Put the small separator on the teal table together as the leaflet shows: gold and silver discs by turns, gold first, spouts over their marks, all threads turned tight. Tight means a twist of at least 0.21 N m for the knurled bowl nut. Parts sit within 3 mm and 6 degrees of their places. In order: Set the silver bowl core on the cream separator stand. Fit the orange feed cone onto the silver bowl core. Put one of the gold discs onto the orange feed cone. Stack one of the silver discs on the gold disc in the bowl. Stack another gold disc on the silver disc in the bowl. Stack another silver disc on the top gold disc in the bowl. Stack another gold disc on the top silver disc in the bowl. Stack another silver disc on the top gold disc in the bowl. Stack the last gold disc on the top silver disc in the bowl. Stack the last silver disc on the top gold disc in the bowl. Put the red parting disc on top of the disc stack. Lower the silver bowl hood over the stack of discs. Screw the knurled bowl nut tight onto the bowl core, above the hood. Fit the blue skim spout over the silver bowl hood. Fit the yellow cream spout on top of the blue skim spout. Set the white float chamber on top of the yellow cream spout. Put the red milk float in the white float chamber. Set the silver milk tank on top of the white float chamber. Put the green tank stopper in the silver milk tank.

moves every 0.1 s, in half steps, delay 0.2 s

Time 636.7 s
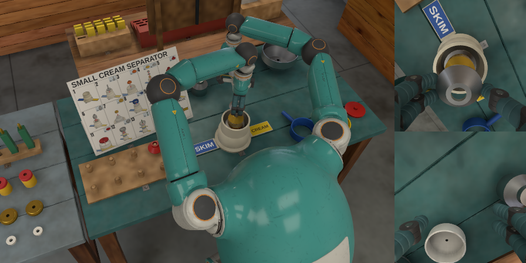C553 R536762526500600500401500517080t500451645i512548646m488548647e602707491 L537745465500600500516500599050t500533645i512465646m488467646e478682420

L504524501
L504534501
L503532500
L500532500e502506504
L500538500e501510506
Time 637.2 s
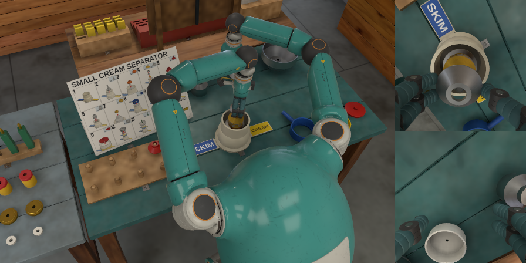C553 R536762526500600500401500517080t500451645i512548646m488548647e602707491 L538749465500600500516500599050t500533645i512465646m488467646e478684421

L500540500
L500534500
L500522500
hold
hold
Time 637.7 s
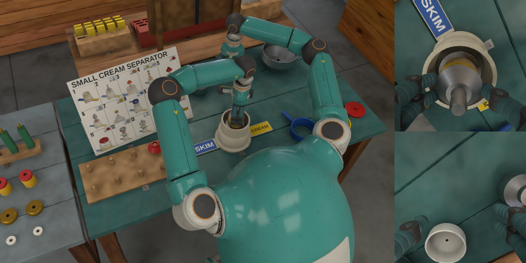C553 R536762526500600500401500517080t500451645i512548646m488548647e602707491 L538759465500600500517500599050t500533645i512465646m488467646e478688423

hold
Lt500497500i500503500m500503500
Lt500499500i500501500m500501500
Lt500501500i500498500m500498500
Lt500503500i500497500m500497500
